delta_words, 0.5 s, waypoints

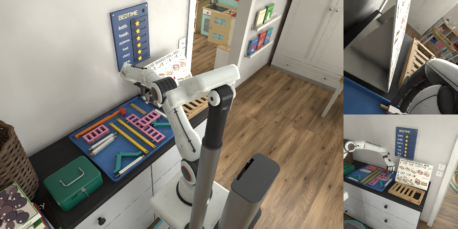R -130 979 1229, 4 99 -11, 78 4 62, 11, tips 22 50 177, 33 83 178, 9 83 178, -14 57 93, -30 55 84. Base. Camera 1086, 1 67 75, 100 -2 0

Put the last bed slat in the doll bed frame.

R left 65 down 20 away 10 tipaway 5 ccw 6 tipleft 2 open 1t500499500m500499500r500500500l501501500 B500500500
